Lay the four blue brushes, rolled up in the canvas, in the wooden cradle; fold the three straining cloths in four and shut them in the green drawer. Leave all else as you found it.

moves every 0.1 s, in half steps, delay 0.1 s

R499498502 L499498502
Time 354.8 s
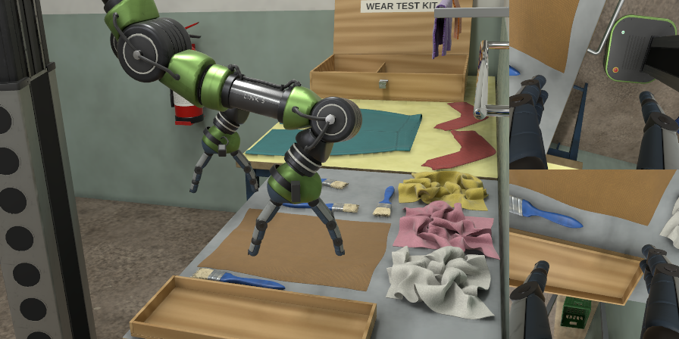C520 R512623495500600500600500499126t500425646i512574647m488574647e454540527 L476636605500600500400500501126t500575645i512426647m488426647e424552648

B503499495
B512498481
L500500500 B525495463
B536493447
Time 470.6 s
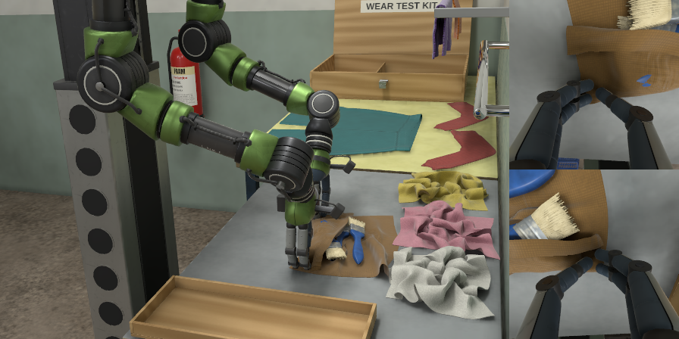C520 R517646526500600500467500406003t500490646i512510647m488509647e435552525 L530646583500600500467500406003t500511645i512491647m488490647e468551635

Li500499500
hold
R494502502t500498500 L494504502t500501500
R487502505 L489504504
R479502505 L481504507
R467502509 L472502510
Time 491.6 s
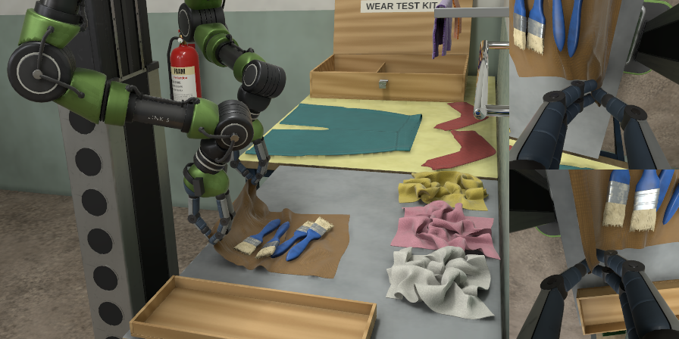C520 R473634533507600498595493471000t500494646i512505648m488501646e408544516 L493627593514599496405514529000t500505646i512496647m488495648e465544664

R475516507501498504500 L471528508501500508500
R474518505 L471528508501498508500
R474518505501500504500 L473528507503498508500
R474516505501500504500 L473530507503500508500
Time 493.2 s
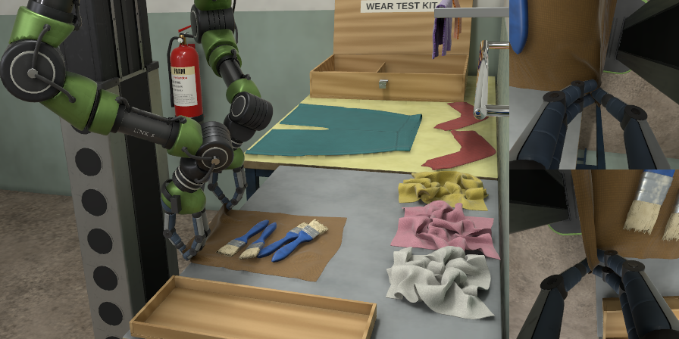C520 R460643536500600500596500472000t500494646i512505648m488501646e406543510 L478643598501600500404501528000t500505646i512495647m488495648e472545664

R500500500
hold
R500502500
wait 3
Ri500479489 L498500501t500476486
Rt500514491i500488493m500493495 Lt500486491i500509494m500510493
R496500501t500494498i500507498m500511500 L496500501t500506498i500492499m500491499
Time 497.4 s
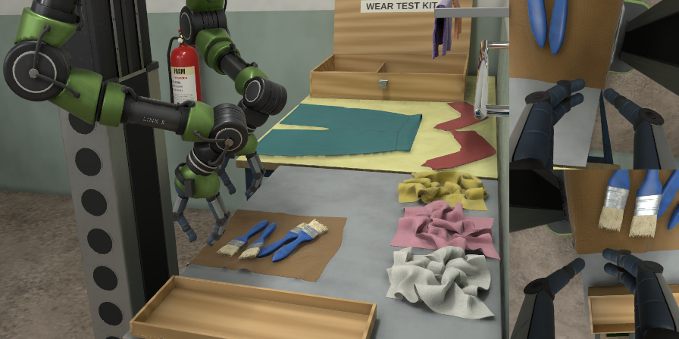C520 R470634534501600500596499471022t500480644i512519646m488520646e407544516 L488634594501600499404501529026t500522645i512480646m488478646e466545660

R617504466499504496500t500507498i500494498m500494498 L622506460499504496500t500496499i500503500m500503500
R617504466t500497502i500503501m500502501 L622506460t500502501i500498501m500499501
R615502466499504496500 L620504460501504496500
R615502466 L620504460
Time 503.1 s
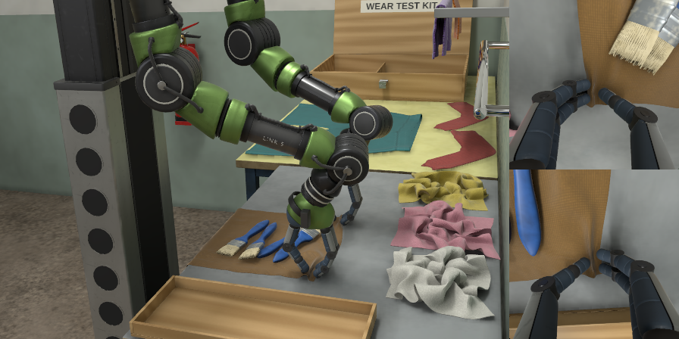C520 R521646519500600500594500467009t500486645i512511646m488513646e461552521 L541646576500600500405500533009t500514645i512487646m488488646e497552617

Rt500504500i500495500m500495500 Li500504500m500505500
Rt500504500i500495500m500495500 Lt500497500i500504500m500504500
Rt500503501i500495500m500495500 Lt500497500i500504500m500504500
Rt500503501i500495500m500495500 Li500504500m500504500
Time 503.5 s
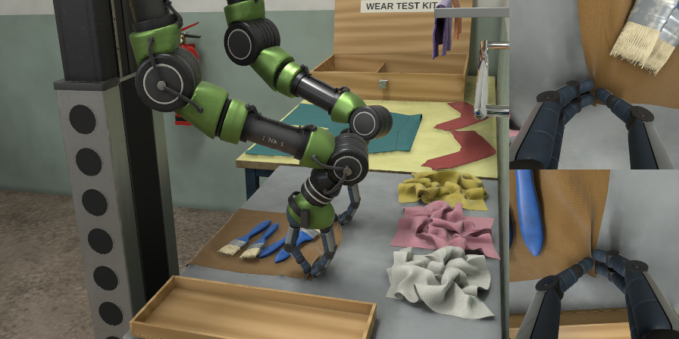C520 R521646519500600500594500467000t500491645i512506647m488508647e461552521 L541646576500600500405500533001t500510645i512491646m488494646e497552617

Rt500499500i500495500m500495500 L499504503t500497500i500504500m500504500
R498504501m500494500 Lt500496500i500505500m500504500
Rt500509496i500492496m500493496 Li500505500m500504500
Rt500518492i500487493m500488493 Lt500499500i500503500m500502500
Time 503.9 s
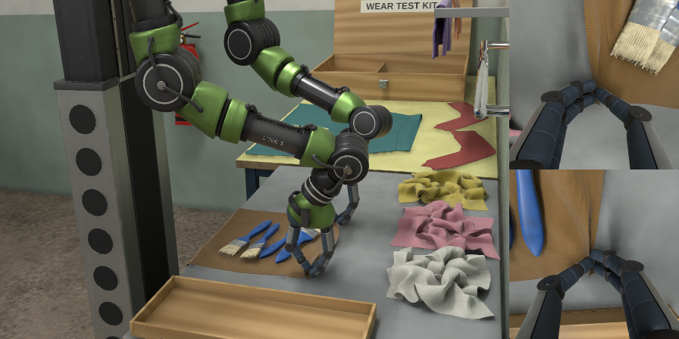C520 R521646519501600500594499467000t500490646i512503648m488504648e461552521 L541646576500600500406500533000t500509645i512495647m488496647e497552617

Rt500524487i500483490m500484490 L499504503t500491496i500506497m500508496
Lt500483491i500512493m500514493
Lt500477487i500517491m500519490
hold
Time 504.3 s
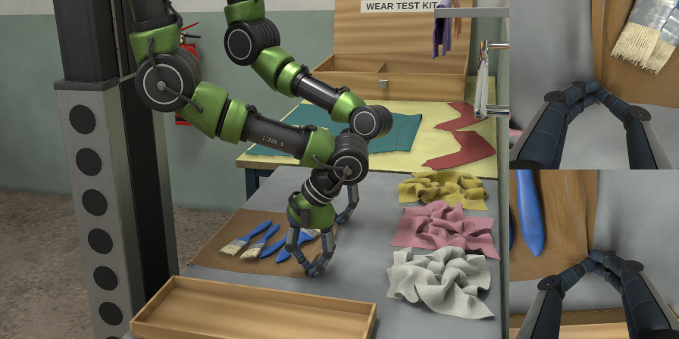C520 R521646519500600500594500467000t500493645i512503647m488504646e461552521 L542646576500600500405500533000t500508645i512499646m488497647e497552617

Rt500522488 Li500514492
hold
R496504501
L497504503
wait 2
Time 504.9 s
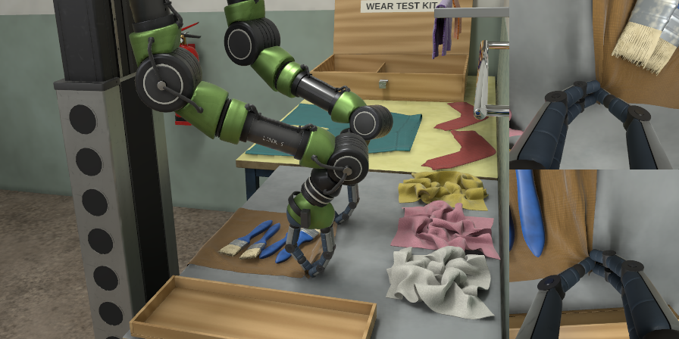C520 R521646519500600500594499467000t500493645i512503647m488504646e460552521 L542646576500600500405500533000t500507645i512499645m488497647e497552617

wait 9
R501498497 L501500502
R505494496499498498500 L506494500499500498500
R516492492499498496500 L516492497499500496500
R524490490498498494500 L525490491498500494500
R532492489498500494500 L532492489497500492500
R536496488498500494500 L536494488
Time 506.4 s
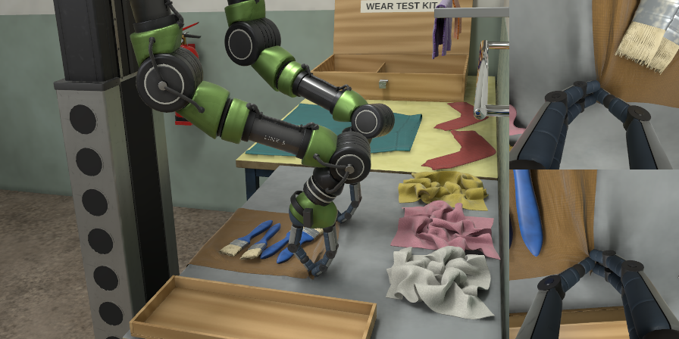C520 R523646518502600499595498467000t500493645i512503647m488504646e461552521 L544646576502600499405502533000t500507645i512499645m488497647e497552617

R538498487498500494500 L536498488498500494500
R536498488498500494500 L536498488498500494500
R538498487497500492500 L536498488497500492500t500482490
R536498488497500492500 L536498488497500492500
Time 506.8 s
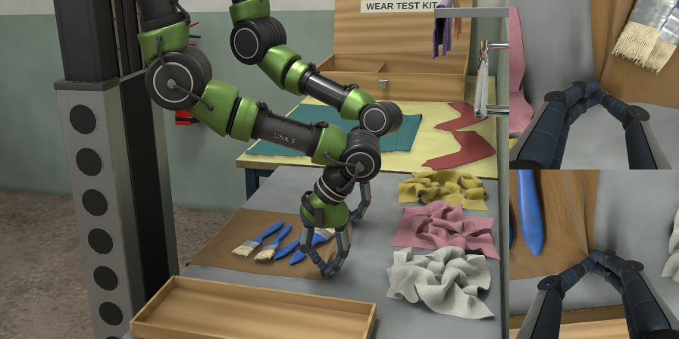C520 R529645516505600499594495468000t500493645i512503647m488504646e465551521 L550645574505600498406505533000t500505644i512498646m488501645e501551615

R536498488497500492500 L536498488
R536498488498500494500 L536498488498500494500
R531498487498500494500 L534498488498500494500
R530498489498500494500 L530498489498500494500
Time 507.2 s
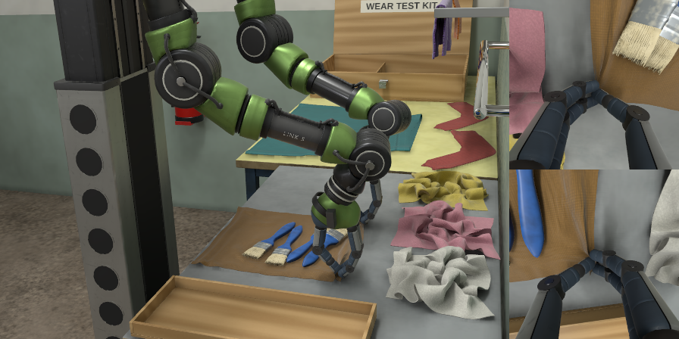C520 R535645514508600497594491468000t500493645i512503647m488504646e470550520 L556645572508600497406509532000t500505644i512498646m488501645e504549612

R525498491 L525498491498500494500
R517498494 L518498496
hold
R504498499
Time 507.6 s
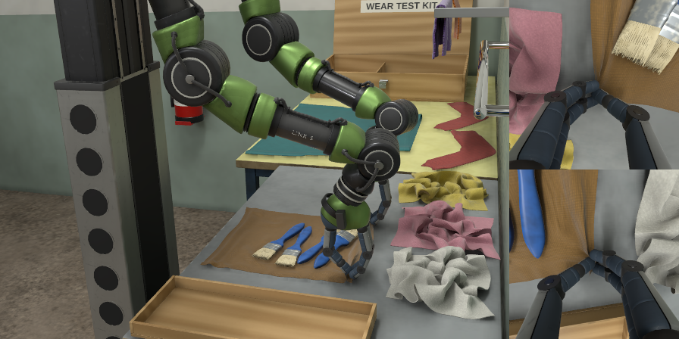C520 R540645512511599497594489468000t500493645i512503647m488504646e473550519 L560645570511599496406512532000t500505644i512498646m488501645e507549611

hold
L498500501
hold
hold
R496494501499500498500 L496494501
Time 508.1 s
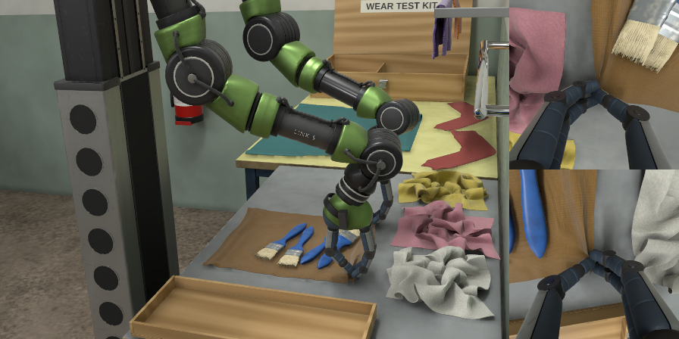C520 R540645512511599497594489468000t500493645i512503647m488504646e474549519 L561645570511599496406512532000t500505644i512498646m488501645e508548610

R492490503499500496500 L494490502499500498500
R489484504498500494500 L491484503499500496500
R487480505497500492500 L487478505498502494500
R485476505497500492500 L485476505498502494500
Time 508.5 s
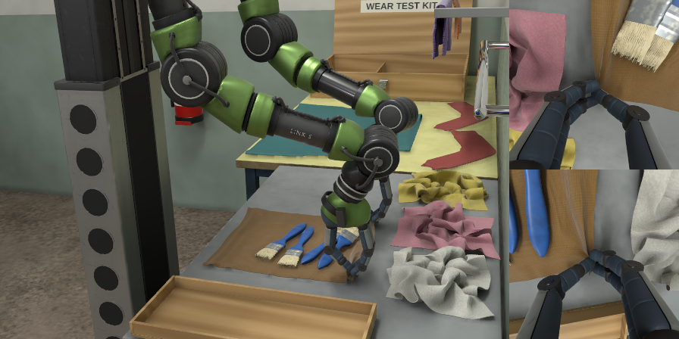C520 R540643512513599496594487468000t500493645i512503647m488504646e471550520 L560643570512599496406513532000t500505644i512498646m488501645e506549611

R483476506497500492500 L483474506498500494500
R483476506498500494500 L483476506498500494500
R481478507498500494500 L483478506497500492500
R479478507496500495500 L481478507
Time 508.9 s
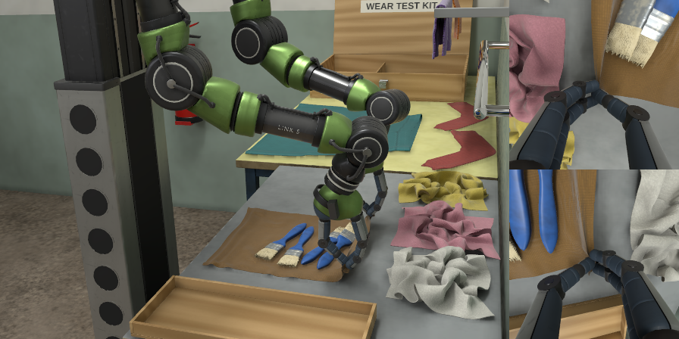C520 R537640513516599495593483468000t500493645i512503647m488504646e465551521 L558639571515599495407516533000t500505644i512498646m488501645e501551615

R479478507496500495500 L479478507497500492500
R477480508497500492500 L477480508
R477480508 L477482508498500494500
R477482508498500494500 L477482508498500494500
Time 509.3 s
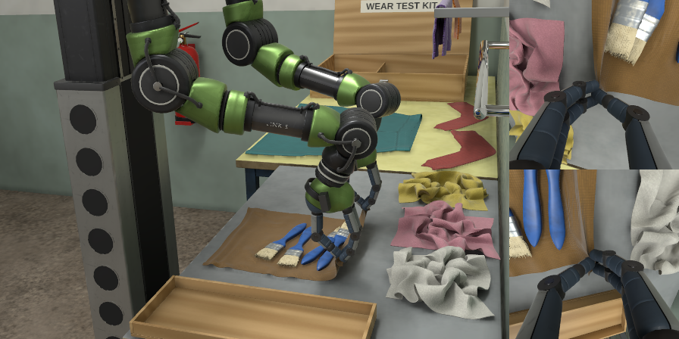C520 R534636514519598493593479468000t500493645i512503647m488504646e459552522 L555636572519598493408520532000t500505644i512498646m488501645e495552618

R477482508498500494500 L479482507498500494500
R477482508498500494500 L477482508498500494500
R475482509498500494500 L479482507498500494500
R477482508498500494500 L477482508498500494500
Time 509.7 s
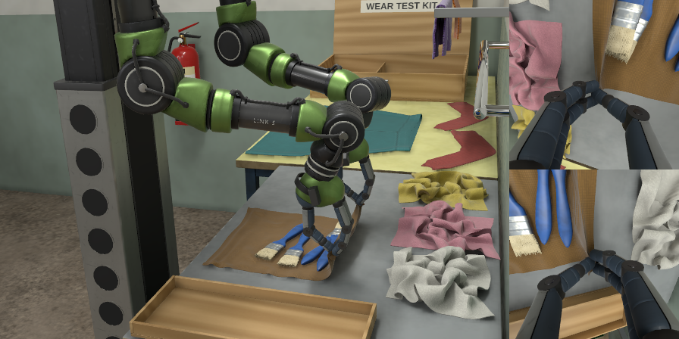C520 R531634515522597492592476468000t500493645i512503647m488504646e452553522 L552634573522597492408523532000t500505644i512498646m488501645e491553622

R477482508498500494500 L477482508498500494500
R477482508498500494500 L475482509498500494500
R477482508498500494500 L477482508498500494500
R478482510498500494500 L477482508498500494500
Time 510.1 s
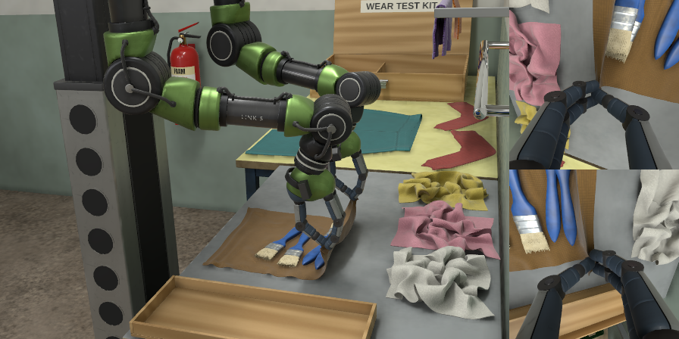C520 R528631516525596491591473469000t500493645i512503647m488504646e446553523 L548631574525597491409526532000t500505643i512498646m488501645e486553625

R477484508498500494500 L477482508498500494500
R479484507498500494500 L477484508498500494500
R479486507 L481484507
R483488506499500496500 L485488505499500496500
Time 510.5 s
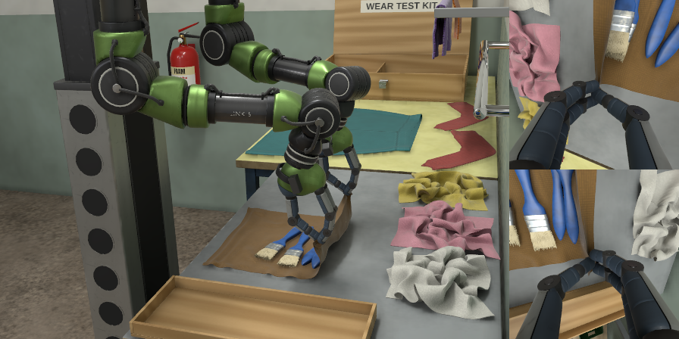C520 R525628518528595490590470469000t500493645i512503647m488504646e441553523 L545628575528596491410529532000t500505643i512498646m488501645e482553629

R487490505 L489490504
R492494503499500498500
hold
hold
